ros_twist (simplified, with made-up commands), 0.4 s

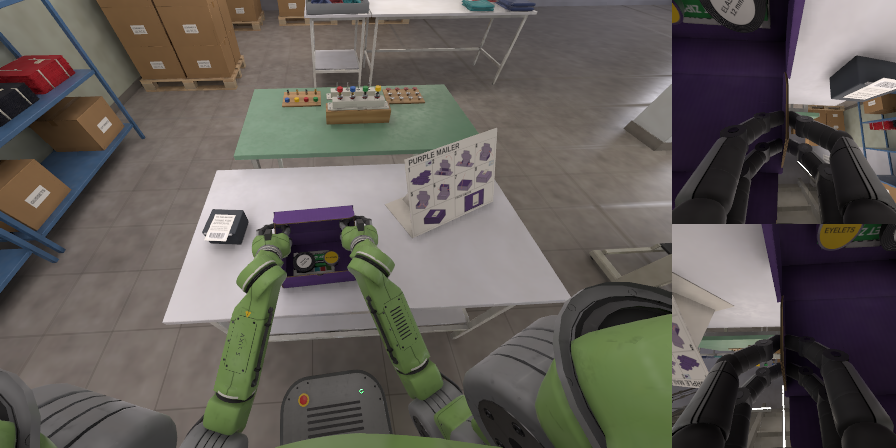R 531 -115 190, 84 -3 -54, 4 100 0, 0, tips 18 -7 146, 18 5 146, -18 6 146, -18 -6 146. L 532 114 189, 84 1 -54, -2 100 0, 0, tips 18 7 146, 18 -5 146, -18 -6 146, -18 6 146. Base. Head -7 53. Camera 104 -9 773, 60 -7 -80, -12 -99 0

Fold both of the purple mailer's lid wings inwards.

right_twist: {linear: {x: -0.031, y: 0.008, z: -0.024}, angular: {x: 0.06, y: -0.31, z: -0.22}}
right_gripper: {position: 0.000}
right_thumb: {thumb_x: 0.000, thumb_y: 0.000, thumb_z: 0.000}
right_index: {index_x: 0.000, index_y: 0.000, index_z: 0.000}
right_middle: {middle_x: 0.000, middle_y: 0.000, middle_z: 0.000}
right_ring: {ring_x: 0.000, ring_y: 0.000, ring_z: 0.000}
left_twist: {linear: {x: -0.029, y: -0.007, z: -0.024}, angular: {x: -0.07, y: -0.31, z: 0.22}}
left_gripper: {position: 0.000}
left_thumb: {thumb_x: 0.000, thumb_y: 0.000, thumb_z: 0.000}
left_index: {index_x: 0.000, index_y: 0.000, index_z: 0.000}
left_middle: {middle_x: 0.000, middle_y: 0.000, middle_z: 0.000}
left_ring: {ring_x: 0.000, ring_y: 0.000, ring_z: 0.000}
cmd_vel: {linear: {x: 0.000, y: 0.000}, angular: {z: 0.000}}
head: {pan: 0.00, tilt: 0.00}
